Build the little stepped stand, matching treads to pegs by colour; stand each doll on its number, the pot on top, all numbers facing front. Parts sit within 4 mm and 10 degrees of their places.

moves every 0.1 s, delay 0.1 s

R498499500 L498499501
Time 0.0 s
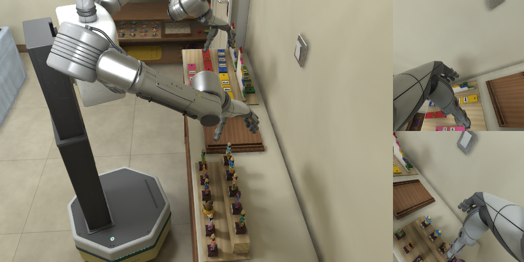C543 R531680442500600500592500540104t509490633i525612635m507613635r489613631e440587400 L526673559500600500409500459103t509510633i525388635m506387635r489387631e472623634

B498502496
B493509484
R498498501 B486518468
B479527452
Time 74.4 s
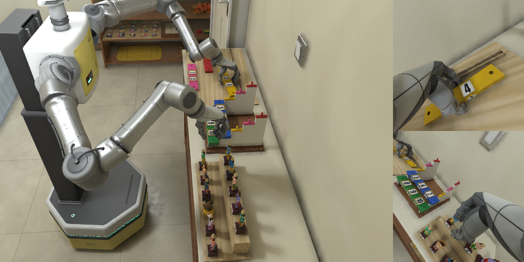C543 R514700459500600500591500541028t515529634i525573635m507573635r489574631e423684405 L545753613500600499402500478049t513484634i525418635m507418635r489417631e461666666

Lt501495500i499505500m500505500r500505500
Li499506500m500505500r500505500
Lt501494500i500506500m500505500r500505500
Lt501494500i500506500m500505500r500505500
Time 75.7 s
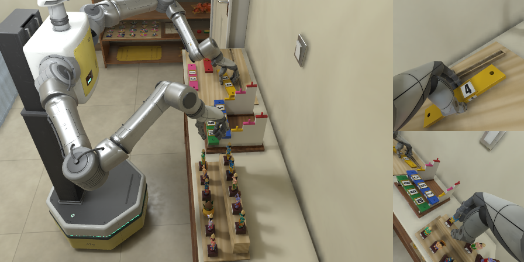C543 R515700459500600500591500541028t515529634i525573635m507573635r489574631e423684405 L545753613500600499403500478039t513481634i525426636m507425635r489426631e461666666

L495451492t501482497
L492447484500501500500t501482497
L489449477t501482496m500505498
L487454469500502501500t501482496
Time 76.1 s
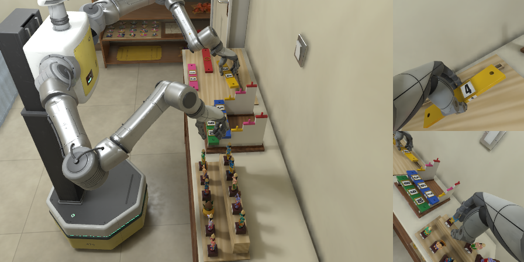C543 R514700459500600500591500541028t515529634i525573635m507573635r489574631e422683405 L543735610501600499402501478039t513481634i525426636m506425636r489426631e459655667

L485458464t501482496e507475485
L483463460501502500500t501482497e510478481
L483465456501503500500t501482497e511480479
L484469454500503501500t501482497e513483475
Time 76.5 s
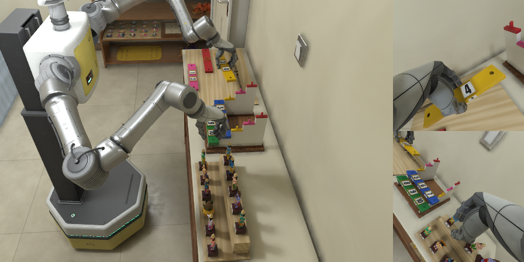C543 R515700459500600500591500541028t515529634i525573635m507573635r489574631e423683405 L538718596501600500402501480039t513481634i525426636m506426635r489426631e461645663

L487473453500504501500t501482497e515485471
L492482450501505500500t501482497e518491467
L498490447501506500500t500482497e521496461
L503499445500505501500t500482497e523502455
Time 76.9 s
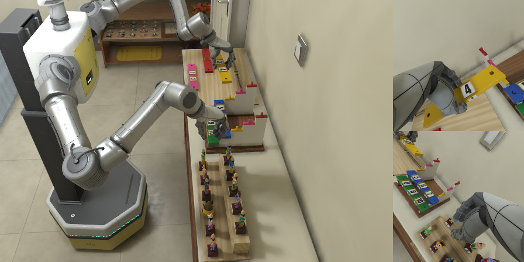C543 R515700459500600500591500541028t515529634i525573635m507573635r489574631e423683405 L532707576501600500401501486039t513481634i525426636m506426635r489426631e466638652

L506503445500504500500t500482497e522506453
L506506445t500482497e520508451
L505506446t500482497e518510449
L505507446499501500500t500482497e515511449
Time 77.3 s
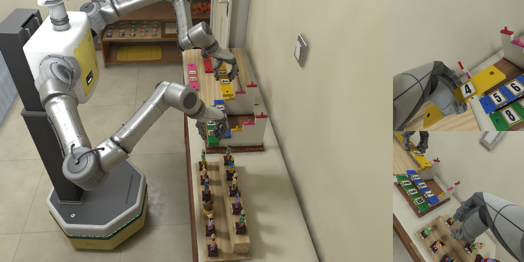C543 R515700459500600500591500541028t515529634i525573635m507573635r489574631e423684405 L534708553500600501400500491039t513481634i525426636m506426635r489426631e475639633

L507508447t500482497e512512448
L508511448t500482497e509514448
L509514453500501499500t500482497
L510517467t500482497
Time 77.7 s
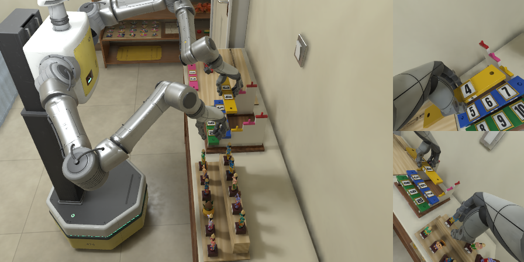C543 R515700459500600500591500541028t515529634i525573635m507573635r489574631e423683405 L537712531499600501400499492039t513481634i525426636m506426635r489426631e479643611

L510519484t500482497
L507514496t500482497
L503507502t500482497
Lt500482497
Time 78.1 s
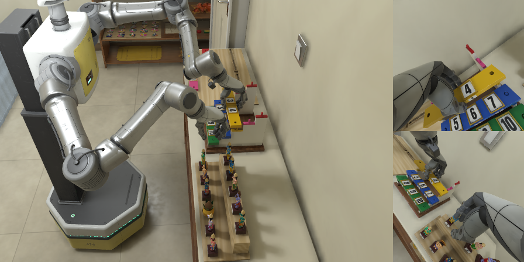C543 R515700459500600500591500541028t515529634i525573635m507573635r489574631e423683405 L541720521499600502400499493039t513481634i525426636m506426635r489426631e481650600

Lt500482497
Lt499482497
Lt499482497
Lt499482497
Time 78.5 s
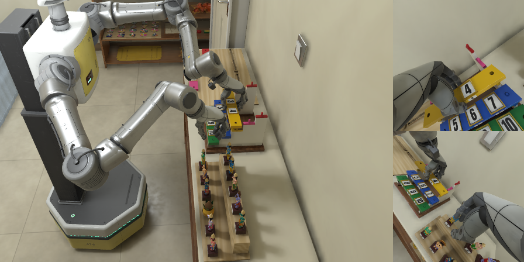C543 R514700459500600500591500541028t515529634i525573635m507573635r489574631e423683405 L541720521500600501400500493039t513481634i525426636m506426635r489426631e481651601

Lt499482497
Lt499482497
L499498502t499482497
Lt499482497
Lt499482497
Lt499482497
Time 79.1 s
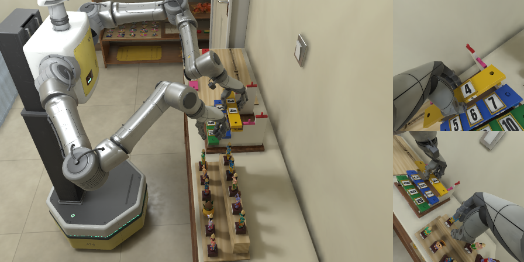C543 R515700459500600500591500541028t515529634i525573635m507573635r489574631e423683405 L541720521500600501400500493039t513481634i525426636m506426635r489426631e481650601

Lt499482497
L501500501499500500500t499482497
L505502501498501500500t499482497
L506505501498501500500t499482497
L503509501t499482497
L500511501t498482497
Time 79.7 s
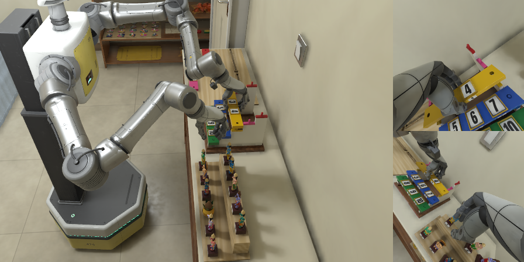C543 R515700459500600500591500541028t515529634i525573635m507573635r489574631e423683405 L543721521500600499400500494039t513481634i525426636m506426635r489426631e481652601

L499511502t498482497
L499508502t498482497
Lt498482497
Lt498482497
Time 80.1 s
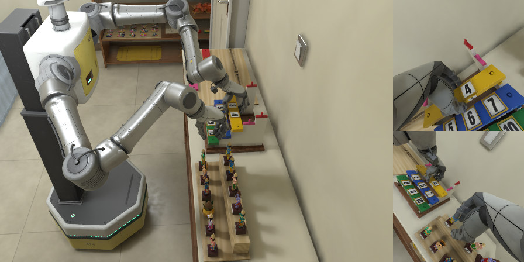C543 R515700459500600500591500541028t515529634i525573635m507573635r489574631e423683405 L544726521500600499400500494039t513481634i525426636m506426635r489426631e481655601

Lt498482497
Lt498482497
Lt499491499i500505499m500502499r500501500
L499499501t500499500i500500501m500501500r500500501
L499498501t500501500i500499500m500499500r500499500
Le500498495
Lt500501500i500499499m500499500r500499499
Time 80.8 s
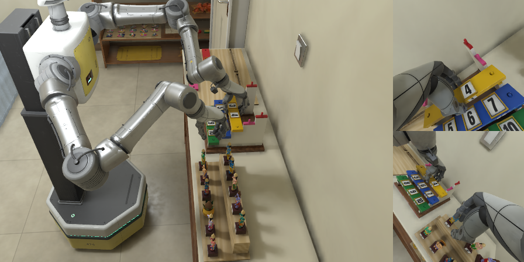C543 R515700459500600500591500541028t515529634i525573635m507573635r489574631e423683405 L544726521500600499400500494042t513483634i525425636m506425635r489425632e481655601

Li500499500m500498500r500498500
Lt499504500i500495500m500495500r500494500
Lt499505500i500490500m500490500r500489500
L499493502t500503500
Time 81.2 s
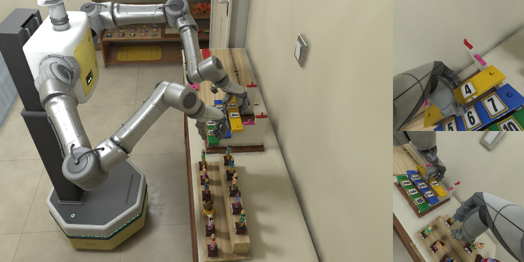C543 R515700459500600500591500541028t515529634i525573635m507573635r489574631e423683405 L544726521500600499400500494048t513486634i525421636m506421635r488421631e481654601

L498481502t500499500
L494468508
L487459518t500497500
L479462531e494472534
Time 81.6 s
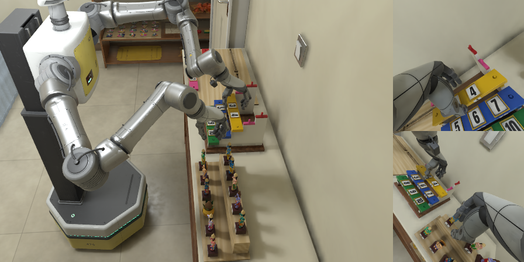C543 R515700459500600500591500541028t515529634i525573635m507573635r489574631e423683405 L542717523500600499400500494056t513486634i525414636m506414635r488413631e481650603

L472473541e492476543
L469486547e490483549
L469496550
L471504552
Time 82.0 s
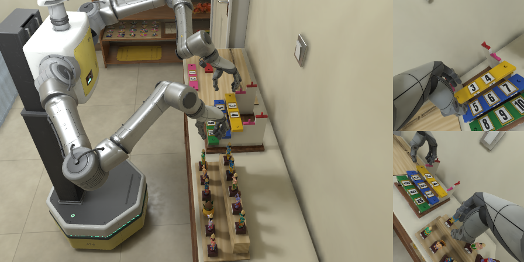C543 R514700459500600500591500541028t515529634i525573635m507573635r489574631e423683405 L532708539501600499400501494054t513485634i525414636m506414635r488413631e478640621

L473509553
L475514554e483504548
L477517554e481506545
L479520553e479508544
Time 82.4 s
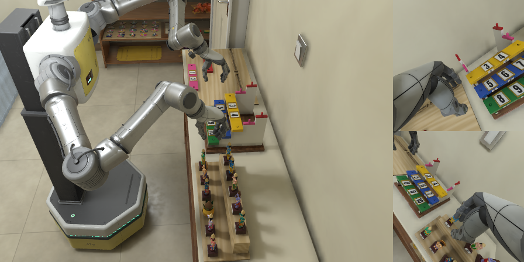C543 R515700459500600501591500541028t515529634i525573635m507573635r489574631e422683405 L522712561501600499400501494054t513485634i525414636m506414635r488413631e472640642

L482522552
L483523552
L482523552
L482523552
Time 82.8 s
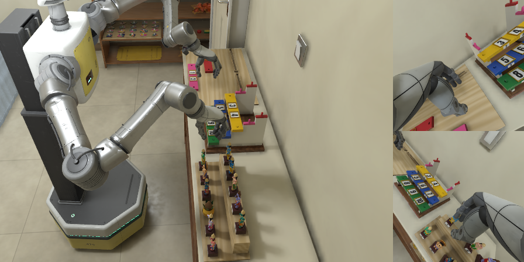C543 R515700459500600501591500541028t515529634i525573635m507573635r489574631e422684405 L515721582500600499400500494054t513485634i525414636m506414635r488413631e462645661

L481523551e468510536
L480523551501499500500e467507533
L480521551
L479521550
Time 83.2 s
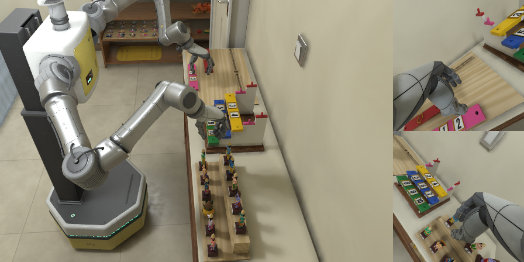C543 R515700459500600500591500541028t515529634i525573635m507573635r489574631e422683405 L508730603500600500400500494054t513485634i525414636m506414635r488413631e449649678

L479522550
L480523544
L484525534
L490521521
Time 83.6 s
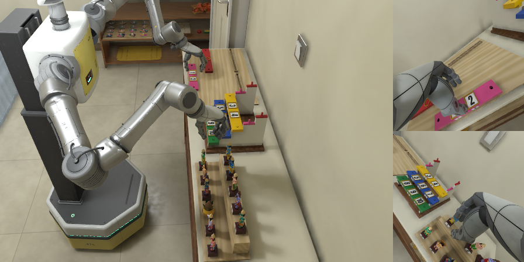C543 R514700459500600500591500541028t515529634i525573635m507573635r489574631e422683405 L500740623500600500400500493054t513485634i525414636m506414635r488413631e432652690

L496512509
L499504502
hold
hold
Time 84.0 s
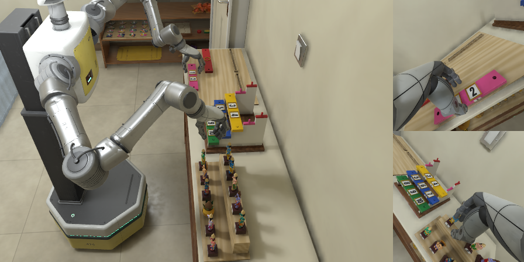C543 R515700459500600500591500541028t515529634i525573635m507573635r489574631e423683405 L499745626500600500400500493054t513485634i525414636m506414635r488413631e428655692

hold
hold
hold
L500499499
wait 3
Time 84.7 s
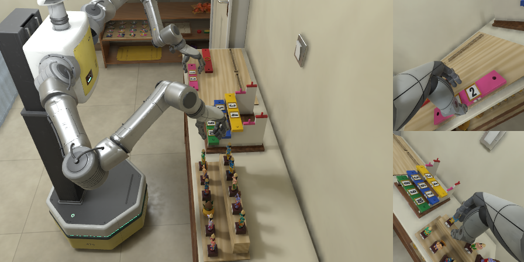C543 R515700459500600500591500541028t515529634i525573635m507573635r489574631e423683405 L499745626500600500400500493054t513485634i525414636m506414635r488413631e429655692

L499507499e507502496
L500514499
L500519499
L500520499t500498500i500502500m500502500r500502500
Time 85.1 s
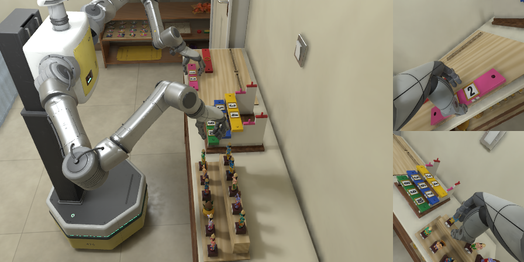C543 R515700459500600500591500541028t515529634i525573635m507573635r489574631e423684405 L499748626500600500400500493054t513485634i525414636m506414635r488413631e430656691

L499514500t501495500i500505500m500505500r500505500
Li500505500
L498501500t501495500i500506500m500505500r500505500
Lt501496500m500505500r500505500
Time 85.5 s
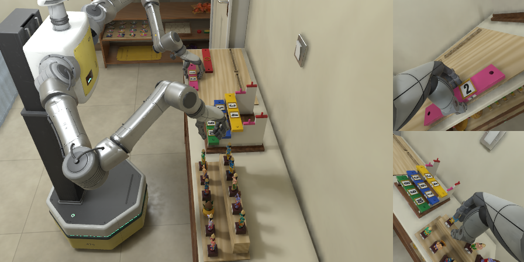C543 R515700459500600500591500541028t515529634i525573635m507573635r489574631e423684405 L499753626500600500400500493046t513480634i525417636m506419635r488418631e432660691

Lt501496500i500506500m500505500r500505500
Lt500501500i500506500m501500500r500505500
Li500507500m500499500r501500500
Li500507500r500499500
